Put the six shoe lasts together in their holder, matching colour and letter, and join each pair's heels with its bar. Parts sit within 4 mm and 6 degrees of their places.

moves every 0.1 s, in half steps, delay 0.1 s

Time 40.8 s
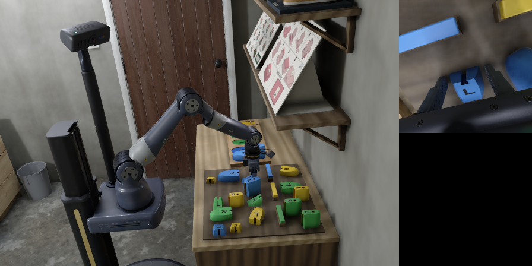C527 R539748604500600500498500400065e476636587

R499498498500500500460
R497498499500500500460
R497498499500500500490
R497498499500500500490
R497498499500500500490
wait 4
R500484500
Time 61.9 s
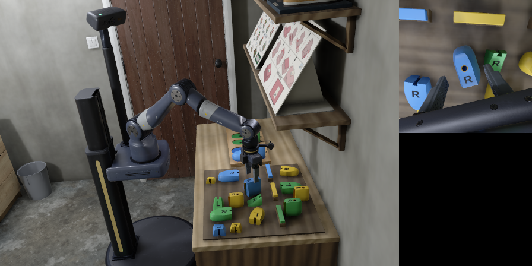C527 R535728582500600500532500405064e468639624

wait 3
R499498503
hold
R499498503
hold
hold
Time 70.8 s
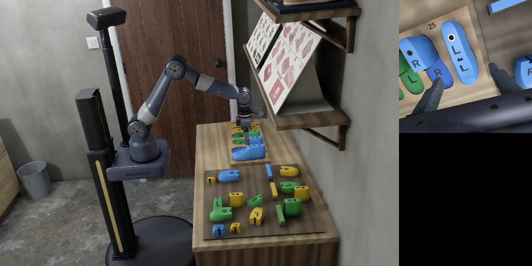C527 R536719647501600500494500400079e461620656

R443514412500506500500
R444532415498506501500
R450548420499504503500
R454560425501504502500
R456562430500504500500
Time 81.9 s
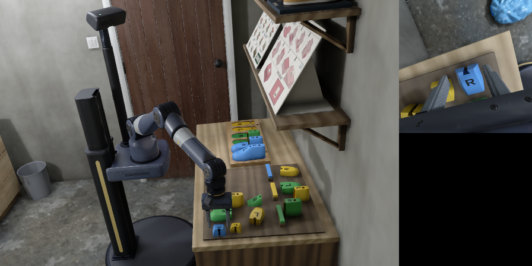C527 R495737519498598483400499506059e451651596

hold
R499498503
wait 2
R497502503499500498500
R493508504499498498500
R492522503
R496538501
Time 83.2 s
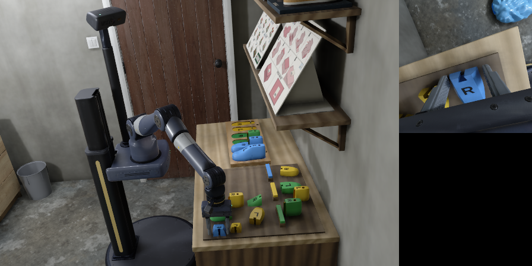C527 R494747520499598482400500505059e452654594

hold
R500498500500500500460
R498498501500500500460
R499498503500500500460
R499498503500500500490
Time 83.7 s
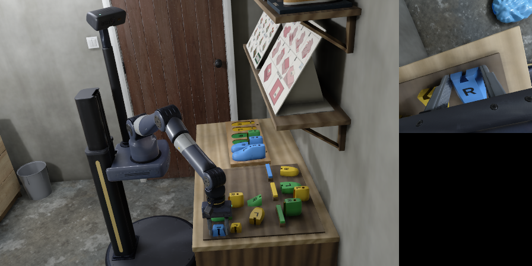C527 R494748520499598483400500505050e452654594

R499498503500500500490
R498498501500500500490
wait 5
R499484503
R501464502
R502440506499498498500
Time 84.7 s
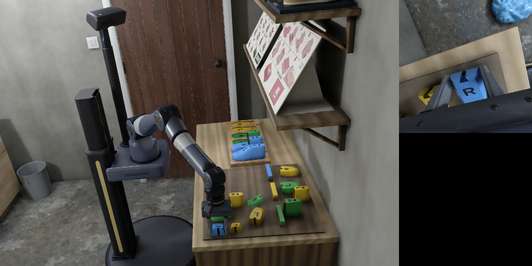C527 R494744520499598483400500505049e452653595

R503422514500496500500
R510412535500490500500
R517418558500482500500
R522432577500478500500
R526450590500474500500
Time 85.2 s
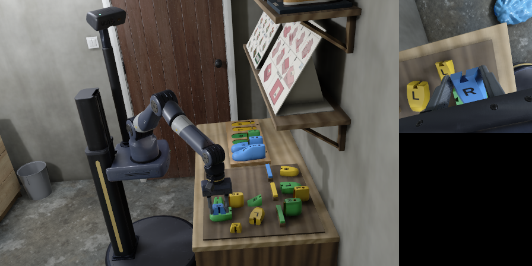C527 R497725529502598482400501495049e450641602

R528474596500470500500
R530490602500470500500
R530498602502470499500
R530498604502470499500
R530498604500470500500
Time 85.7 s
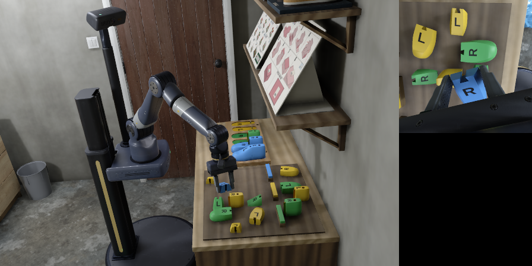C527 R505721556507598483405501467049e449626618

R530498602500468500500
R530498602502468499500
R530498602502470499500
R530498602500470500500
R530500602500470500500
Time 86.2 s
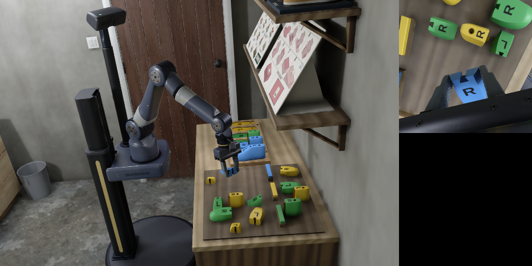C527 R515721586511598486421500439049e449618635

R530498602502470499500
R529498600502470499500
R530498602500468500500
R530500602500468500500
R530500602502470499500
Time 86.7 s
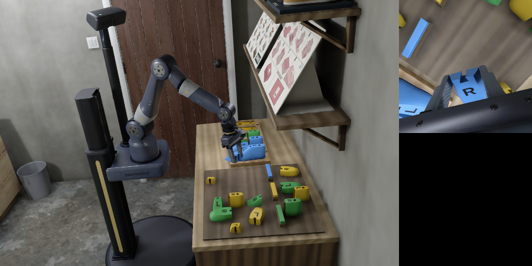C527 R523721611515598489439500421049e450615644

R530498602502470499500
R529498600500470500500
R530498602500470500500
R530498602502470499500
R530498602502468499500
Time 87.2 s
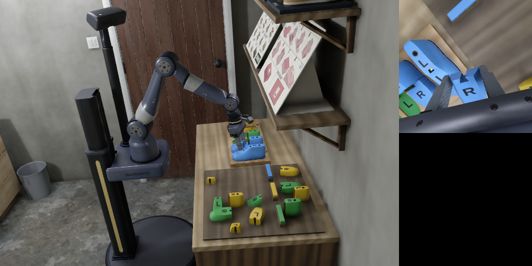C527 R531721639517598494464500407049e453615654

R527500601502468499500
R527500601500470500500
R527498594500472500500
R524498583502474499500
R515504558502482499500
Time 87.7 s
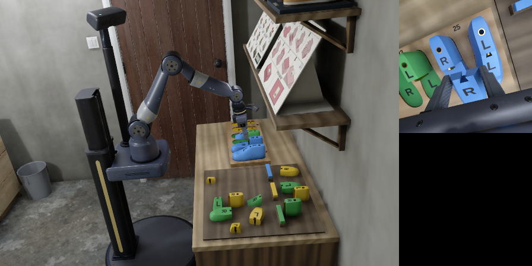C527 R539721666518598499492500400049e457617664

R509506533502490499500
R502502512
R501500502500498500500
hold
hold
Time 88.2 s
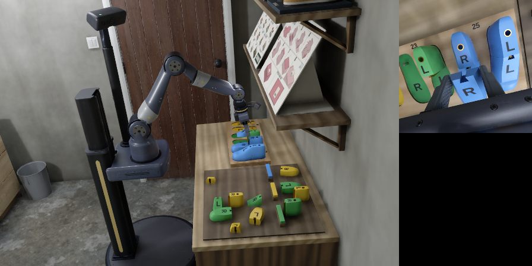C527 R542722673518598501499501400049e460619667

hold
hold
R497498497
R496498495
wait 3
R497512497
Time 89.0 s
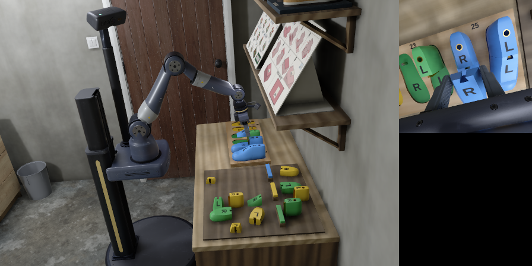C527 R541722672518598501499501400049e459619667

R495524497
R497530497
R497528499
R497526499
R500524500
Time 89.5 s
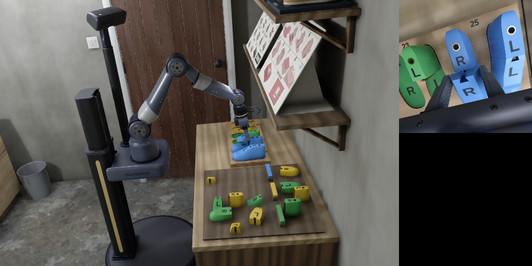C527 R541729672518598501499501400049e462621667

R500528500
R499530498
R497526499
R497516499
R497508499
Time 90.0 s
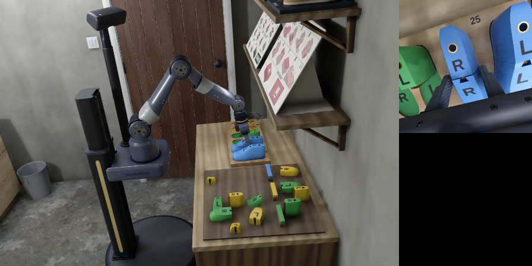C527 R541736672518598501499501400049e466624667

hold
hold
R498500501500498500512
hold
R497500499500500500500
hold
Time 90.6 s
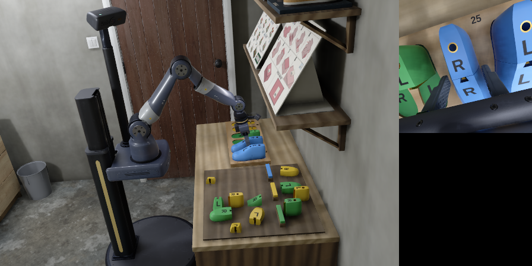C527 R541737672518598500500500400061e466625667

R499492498
R500478500
R499462498
R497448499
R497450491
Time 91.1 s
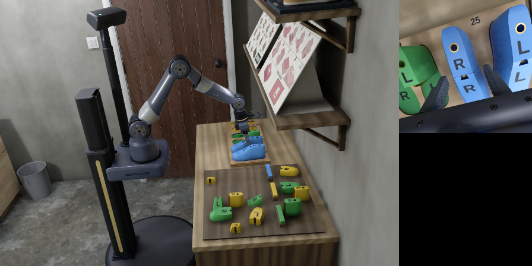C527 R541733672518598500500500400061e464623667

R494468477
R489486455501500502496
R482496432499500504500
R477498413499500504500
R475498405499500504500
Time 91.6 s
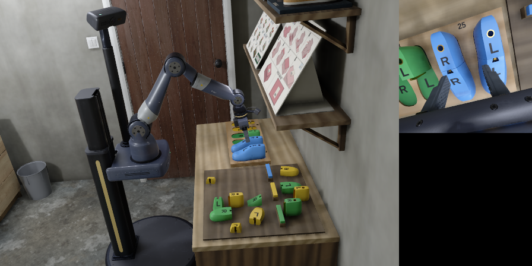C527 R538725660516599500500500400057e459619661

R473500401499500504500
R475500401499500504500
R476498403499500504500
R476498403499500504500
R476500403499500504500
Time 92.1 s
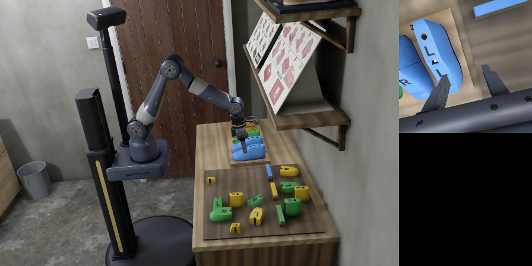C527 R532725633512599500500500400057e457619649

R476500403499500504500
R475500401499500504500
R476498403499500504500
R473498401499500504500
R474500403499500504500
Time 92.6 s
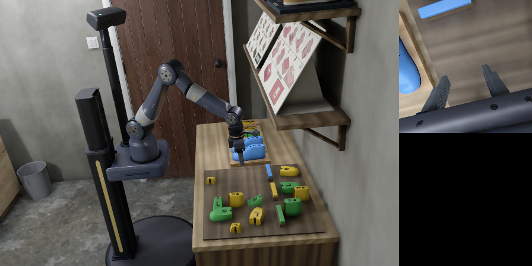C527 R525725607508600501500501400057e457622637

R476500403497500505500
R476500403497500505500
R476498403499500504500
R476500405499500504500
R475506407499502504500
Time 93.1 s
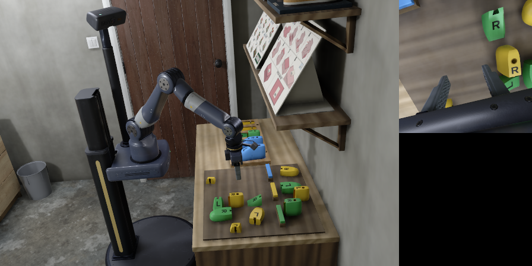C527 R519725580504600500500500400057e457629623

R478518415499502504500
R482524432499500504500
R488524458
R493516479
R497506492
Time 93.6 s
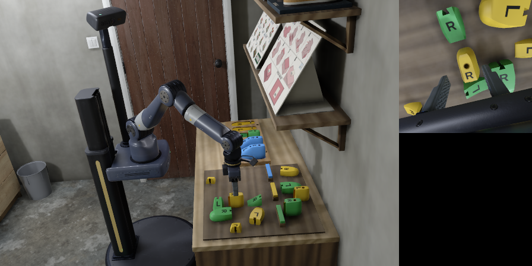C527 R514731562500600501500501400057e458637614

hold
hold
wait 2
R499498504
hold
R499498504
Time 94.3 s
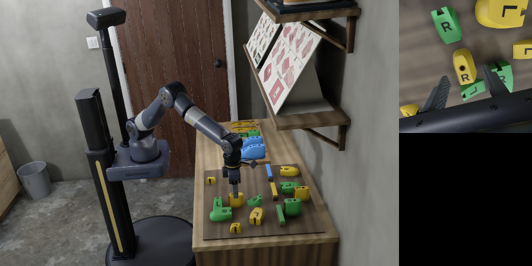C527 R514731561500600500500500400057e459637614

hold
hold
hold
R499516503500502500500
R501534502500504500500
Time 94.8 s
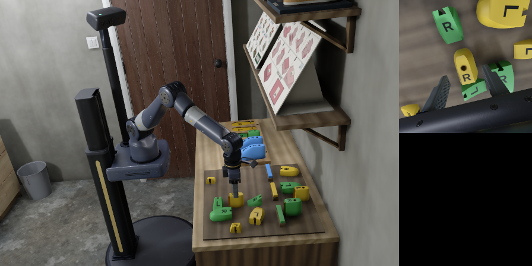C527 R514731562500600500499500400057e459637614

R501552502
R498556501
R498548501
R498530501498500501460
R499516503498500501460
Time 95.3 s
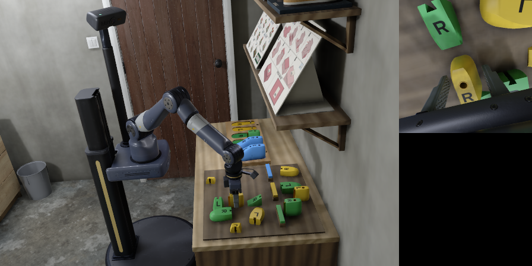C527 R514745562500600500498500400056e462643611

R499504503499500498460
R498500501500500500460
R498498501500500500490
R498498501500500500490
R498498501500500500490
hold
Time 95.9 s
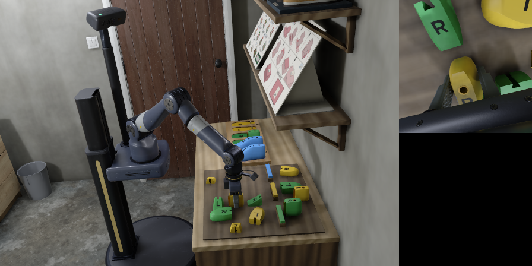C527 R514746562500600500498500400042e462643611

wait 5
R497498499
hold
hold
hold
R499482504
R501464510
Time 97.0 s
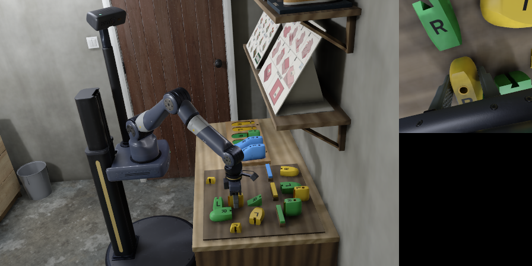C527 R514746562500600500498500400042e462643611

R506440530
R509424552
R511418570
R513424582
R515438588
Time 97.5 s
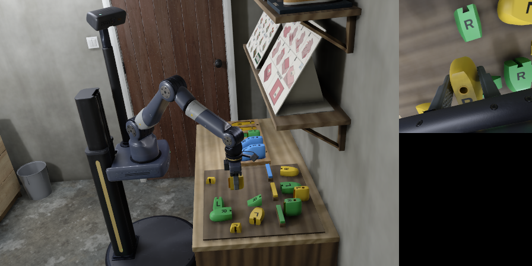C527 R517728574500600499498499400042e459632620

R517450594
R519470601
R518488604
R518496606
R518498606502498499500
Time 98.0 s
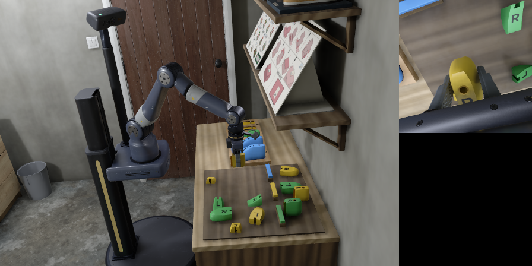C527 R522719601500600499498499400042e456622635

R518498606
R518498606
R520498605
R520498605500500500500
R518498606
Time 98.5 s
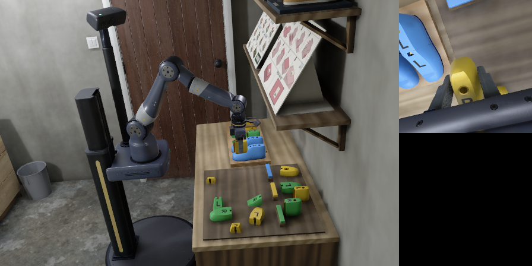C527 R528719630500600500499500400042e457619648

R518498606
R518498604
R520498603
R518498606500498500500
R518500606
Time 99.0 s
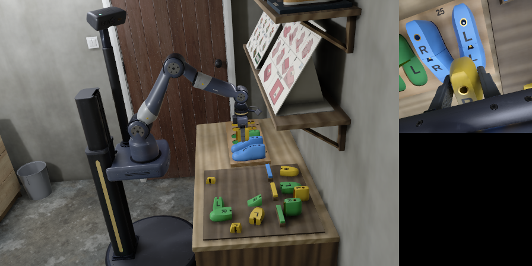C527 R534719662499600499499499400042e461620663

R520498603
R518498606
R518498604
R518498604501498497500
R520498605
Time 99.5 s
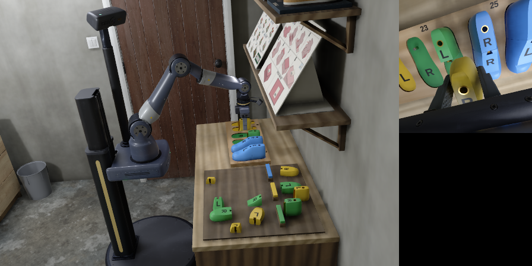C527 R539719688499600499500499400042e464624673

R518498604
R518498604
R518498606
R520500605
R520502603
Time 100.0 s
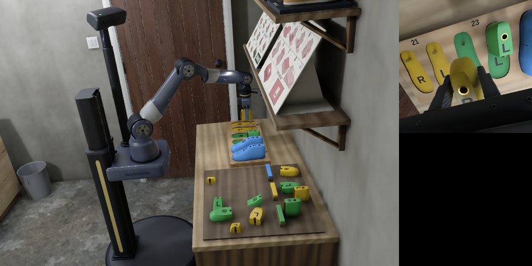C527 R545719717500600499500499400042e470632687

R517512602
R518528597
R516544592500498500500
R515552582
R510542556
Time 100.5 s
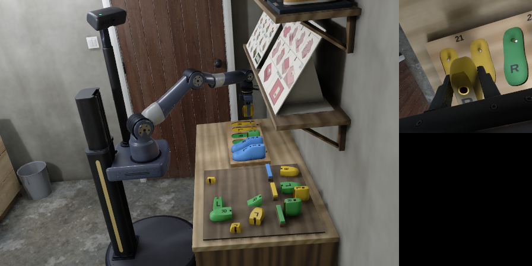C527 R551729746500600499501499400042e479657705

R504528532502500499500
R502512512
R499502503
hold
hold
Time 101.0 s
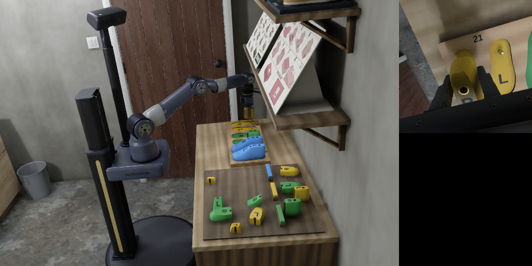C527 R552733751500600499501499400042e480664708

hold
hold
R499496496
R498496494
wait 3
R499508498
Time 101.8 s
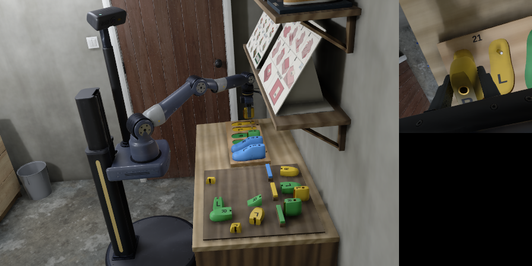C527 R552733750500600499501499400042e480663708

R501520497
R501528497502500499500
R499528498
R497528499
R497524499
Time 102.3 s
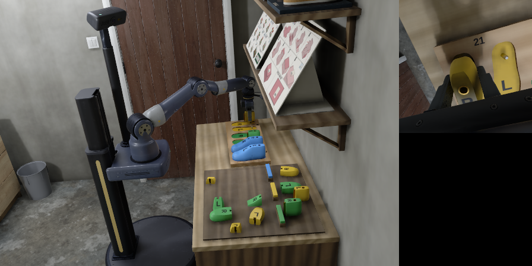C527 R552739750500600500501500400042e481665708

R499520498
R499512498
hold
hold
R499500498500500500512
